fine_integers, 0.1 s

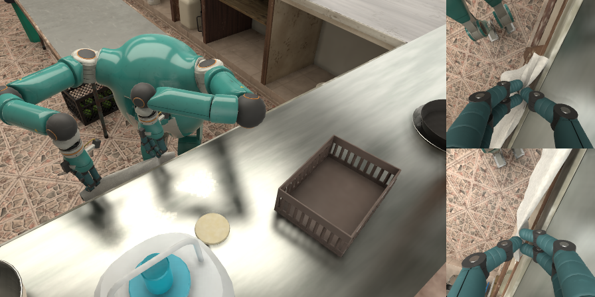R 516 -70 33, -1 -1 -100, 36 93 -1, 0, tips 0 -7 144, 12 6 146, -12 6 145. L 357 94 34, -1 0 -100, 46 89 0, 0, tips 0 8 146, 12 -5 147, -12 -4 148. Camera 1063 426 816, -69 -11 -71, -15 99 0
51620,-6995,3312,-5794,-30836,128,0,0,-672,14390,1151,638,14597,-1152,583,14550,35716,9441,3367,-7353,-30461,-45,0,0,831,14614,1152,-513,14747,-1151,-427,14757

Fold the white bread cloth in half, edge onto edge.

53994,-4685,2905,-5911,-30813,125,36,0,-550,14344,1152,360,14491,-1151,417,14477,38107,11867,2988,-7337,-30485,-65,0,0,-198,14175,1151,321,14418,-1151,388,14412
